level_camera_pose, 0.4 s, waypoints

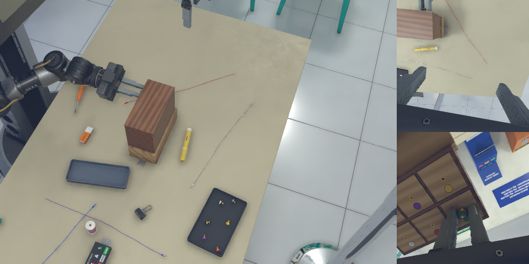R -146 1239 896, 94 1 -34, 33 -27 90, 18. L 30 970 983, 0 100 0, 47 0 88, 110. Camera 1388, 3 86 52, 100 -3 0
R463810474594501466533473590018 L507742496500600500547500588110

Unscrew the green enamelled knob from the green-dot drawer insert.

R463810474594501466514407534018
